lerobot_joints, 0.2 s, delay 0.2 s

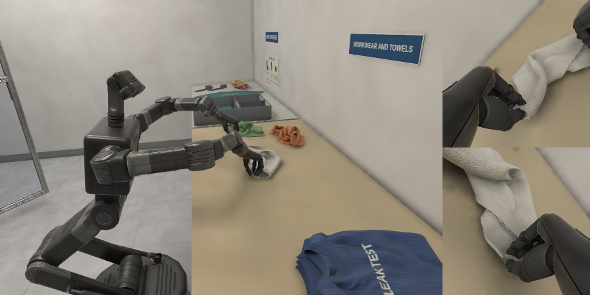R joints 108 14 -105 79 67 -52 56, 634 32 817, 3 1 -100, 93 37 3, 6, tips 15 33 125, 21 52 126, 4 55 125, -12 54 122, -28 56 109. L joints 112 63 -92 108 71 -56 37, 582 257 923, 17 -5 -98, -95 26 -17, 0, tips 14 -38 124, 22 -52 126, 4 -48 125, -12 -47 122, -27 -49 109. Torso joints 164. Base. Camera 371 -1199 1458, 9 92 -37, 99 -12 -6
{"right_j1.pos": 108.1, "right_j2.pos": 13.8, "right_j3.pos": -104.7, "right_j4.pos": 79.4, "right_j5.pos": 67.1, "right_j6.pos": -52.2, "right_j7.pos": 56.2, "right_grip.pos": 6, "right_thumb_x.pos": 14.7, "right_thumb_y.pos": 32.8, "right_thumb_z.pos": 124.6, "right_index_x.pos": 21.1, "right_index_y.pos": 51.6, "right_index_z.pos": 125.9, "right_middle_x.pos": 4.1, "right_middle_y.pos": 55.1, "right_middle_z.pos": 125.2, "right_ring_x.pos": -12.3, "right_ring_y.pos": 54.0, "right_ring_z.pos": 121.7, "right_little_x.pos": -27.8, "right_little_y.pos": 55.8, "right_little_z.pos": 109.2, "left_j1.pos": 112.1, "left_j2.pos": 63.2, "left_j3.pos": -91.7, "left_j4.pos": 108.4, "left_j5.pos": 70.8, "left_j6.pos": -56.3, "left_j7.pos": 37.3, "left_grip.pos": 0, "left_thumb_x.pos": 13.8, "left_thumb_y.pos": -38.4, "left_thumb_z.pos": 124.4, "left_index_x.pos": 22.3, "left_index_y.pos": -51.7, "left_index_z.pos": 126.1, "left_middle_x.pos": 4.4, "left_middle_y.pos": -48.3, "left_middle_z.pos": 125.0, "left_ring_x.pos": -12.3, "left_ring_y.pos": -47.3, "left_ring_z.pos": 122.1, "left_little_x.pos": -27.1, "left_little_y.pos": -48.7, "left_little_z.pos": 109.2, "t1.pos": 163.7, "forward.pos": 0.0, "left.pos": 0.0, "turn_left.pos": 0.0}

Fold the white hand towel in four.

{"right_j1.pos": 107.7, "right_j2.pos": 13.4, "right_j3.pos": -104.7, "right_j4.pos": 78.4, "right_j5.pos": 67.2, "right_j6.pos": -51.9, "right_j7.pos": 55.6, "right_grip.pos": 0, "right_thumb_x.pos": 14.6, "right_thumb_y.pos": 34.8, "right_thumb_z.pos": 124.0, "right_index_x.pos": 21.0, "right_index_y.pos": 46.5, "right_index_z.pos": 124.1, "right_middle_x.pos": 4.1, "right_middle_y.pos": 48.9, "right_middle_z.pos": 125.2, "right_ring_x.pos": -12.3, "right_ring_y.pos": 47.5, "right_ring_z.pos": 121.7, "right_little_x.pos": -27.7, "right_little_y.pos": 49.3, "right_little_z.pos": 109.3, "left_j1.pos": 112.1, "left_j2.pos": 63.2, "left_j3.pos": -91.7, "left_j4.pos": 108.3, "left_j5.pos": 70.9, "left_j6.pos": -56.4, "left_j7.pos": 37.2, "left_grip.pos": 0, "left_thumb_x.pos": 19.4, "left_thumb_y.pos": -73.6, "left_thumb_z.pos": 106.3, "left_index_x.pos": 18.3, "left_index_y.pos": -28.8, "left_index_z.pos": 115.1, "left_middle_x.pos": 4.9, "left_middle_y.pos": -39.6, "left_middle_z.pos": 120.0, "left_ring_x.pos": -12.3, "left_ring_y.pos": -48.1, "left_ring_z.pos": 122.0, "left_little_x.pos": -27.0, "left_little_y.pos": -48.7, "left_little_z.pos": 109.2, "t1.pos": 163.4, "forward.pos": 0.0, "left.pos": 0.0, "turn_left.pos": 0.0}
